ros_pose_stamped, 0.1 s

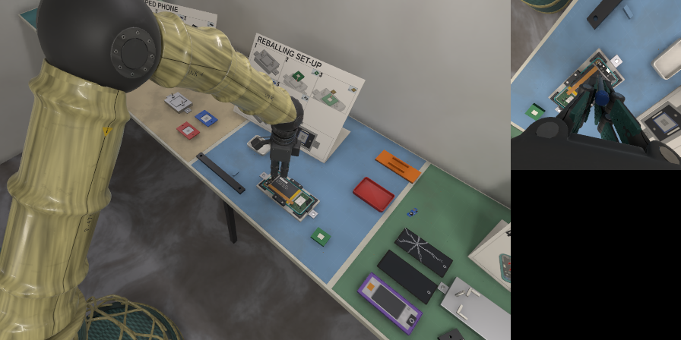R 736 -373 102, -1 0 -100, 97 23 -1, 8. Base. Camera 218 -550 856, 52 26 -81, 44 -90 -1
pose: {position: {x: 0.7361, y: -0.3727, z: 0.1016}, orientation: {x: -0.621, y: -0.784, z: 0.002, w: 0.003}}
gripper: {position: 0.0081}
base: {forward: 0.0000, left: 0.0000, turn_left: 0.000}

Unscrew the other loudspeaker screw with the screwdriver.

pose: {position: {x: 0.7303, y: -0.3718, z: 0.1023}, orientation: {x: -0.792, y: -0.611, z: 0.001, w: 0.004}}
gripper: {position: 0.0056}
